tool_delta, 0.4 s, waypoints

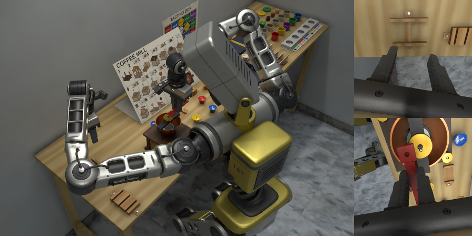R 0 918 995, 0 100 0, -77 0 64, 13. L -308 918 851, 0 100 0, 60 0 -80, 48. Base. Camera 1140, 0 70 71, 100 0 0

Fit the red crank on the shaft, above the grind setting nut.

R496517504500500500488 L500500500 B500500500
